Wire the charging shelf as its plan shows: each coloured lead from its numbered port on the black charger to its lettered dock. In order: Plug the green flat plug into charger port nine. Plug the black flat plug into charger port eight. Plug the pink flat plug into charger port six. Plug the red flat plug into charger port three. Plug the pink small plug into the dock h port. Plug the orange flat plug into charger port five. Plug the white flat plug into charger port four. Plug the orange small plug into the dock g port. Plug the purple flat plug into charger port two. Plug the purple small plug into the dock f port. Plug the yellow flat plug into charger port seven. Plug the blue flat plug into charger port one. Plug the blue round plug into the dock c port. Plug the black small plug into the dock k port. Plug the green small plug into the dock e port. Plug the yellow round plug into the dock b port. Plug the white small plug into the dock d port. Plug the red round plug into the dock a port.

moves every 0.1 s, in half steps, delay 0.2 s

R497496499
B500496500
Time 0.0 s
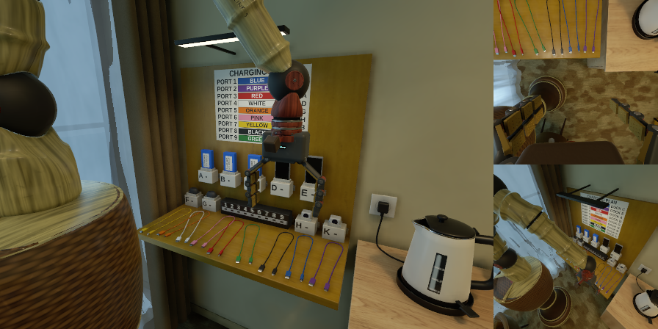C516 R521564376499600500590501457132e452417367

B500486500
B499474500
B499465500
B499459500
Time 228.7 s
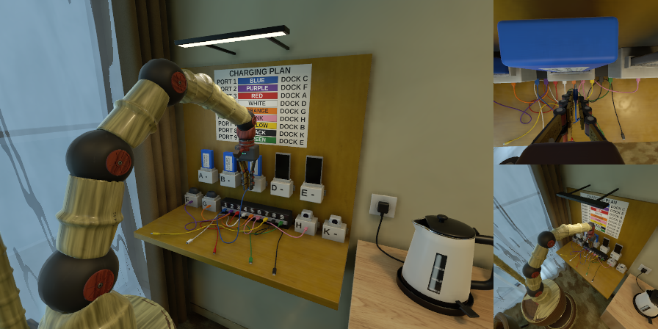C516 R503592493504600507590499456009e451493400

hold
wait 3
R504496502499498503500
R506496506498494504500
R505496508
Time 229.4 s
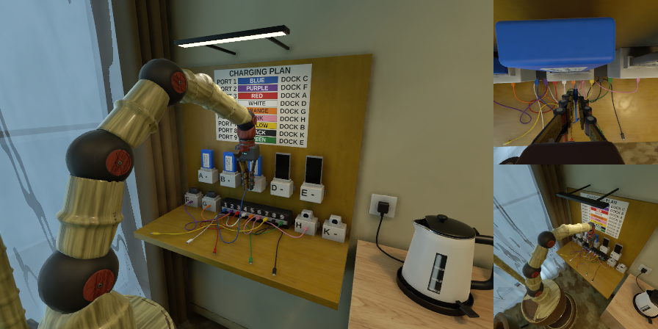C516 R504592492504600507590499456009e451493400

R504496507
R502496503
R504494502502502499500
R505496504500504500500
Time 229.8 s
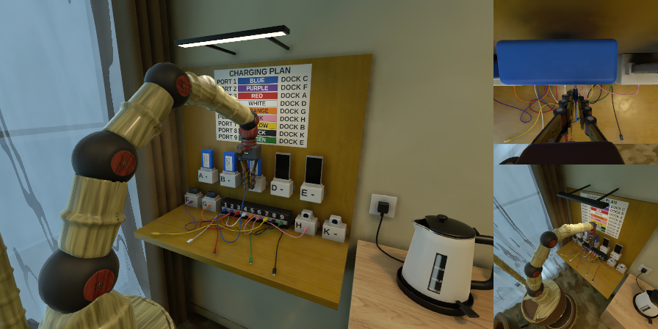C516 R505592495502600506591500458009e453495402

R504496507500504500500
R505496508500504500500
R505496508
R506496510
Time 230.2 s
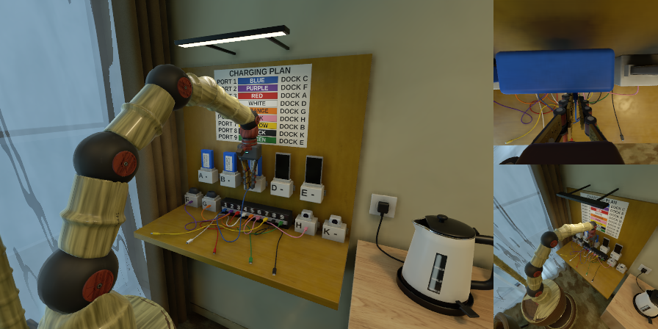C516 R505592495502600505590500456009e453496403

R507494512
hold
R506494510
R504496507
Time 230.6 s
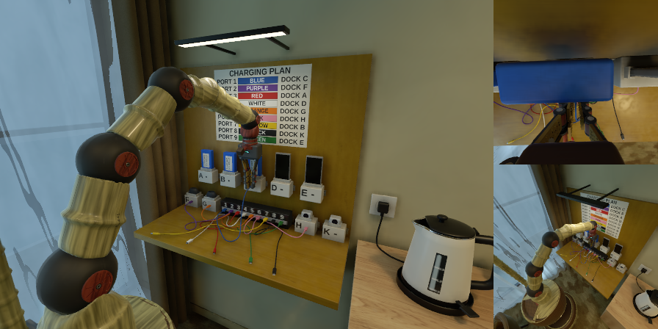C516 R506592497501600504589500455009e455497405

hold
R502496499
R498498494
R497498492
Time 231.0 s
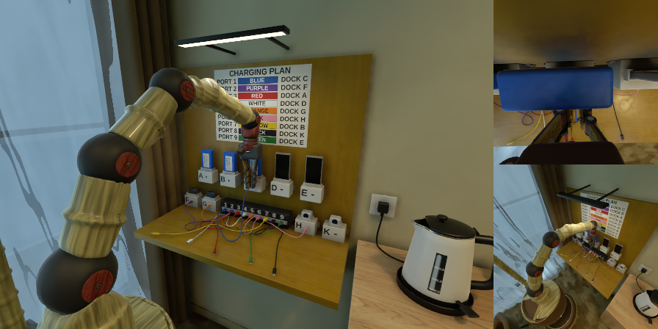C516 R506592497502600504589500455009e454497405

hold
hold
R501496497
R503496501498500501510
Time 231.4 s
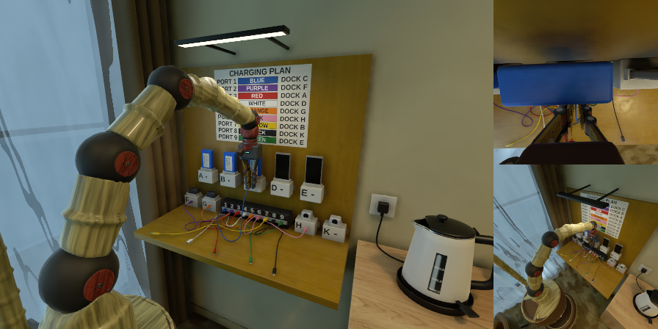C516 R506592497503600506589500455009e454496404

R501496502500500500509
hold
hold
hold
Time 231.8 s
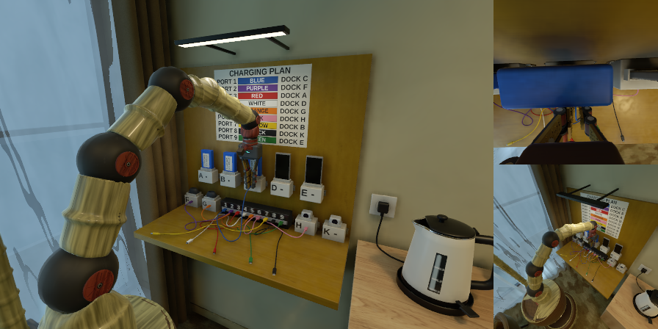C516 R506592497502600506590500455011e454496405

hold
hold
R500496496
R498492494
